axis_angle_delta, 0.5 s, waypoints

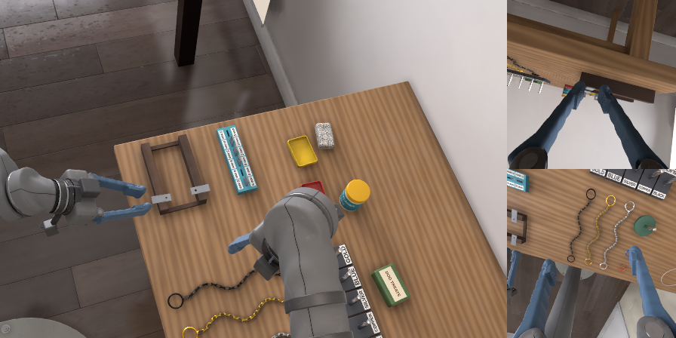R 497 -272 236, 0 0 -100, 0 -100 0, 124. L 481 26 44, 73 -42 -54, 45 89 -10, 24. Camera 177 -327 1211, 41 19 -89, 69 -71 16

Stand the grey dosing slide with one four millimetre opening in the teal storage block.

right rotation: -0.97 -0.22 -0.12 0.1
left position: -0.3 0.3 -0.8; rotation: 0.62 -0.51 -0.59 6.9
